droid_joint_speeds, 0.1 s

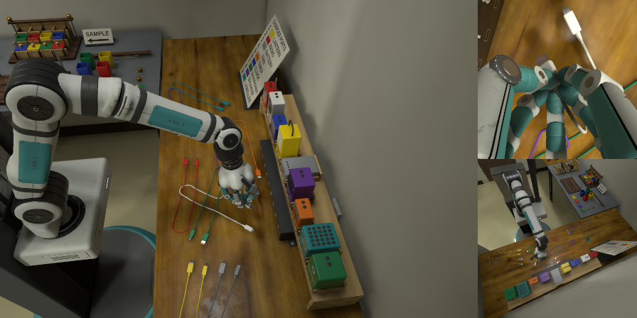R joints -6 17 108 -18 49 -133, 594 -1 71, 16 -22 -96, -85 47 -24, 4, tips 0 -17 143, 14 -5 150, 6 4 145, -5 4 146, -13 -5 150. Torso joints 471. Base. Camera 514 -505 906, 8 62 -78, 99 -12 1

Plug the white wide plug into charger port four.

[-0.40, -0.46, 0.69, -1.20, -0.50, 0.90, 0.99, 0.000, 0.000, 0.000, 0.000, 0.000, 0.000, 0.000, 0.000, 0.000, 0.000, 0.000, 0.000, 0.000, 0.000, 0.000, 0.000, 0.000, 0.000, 0.00]
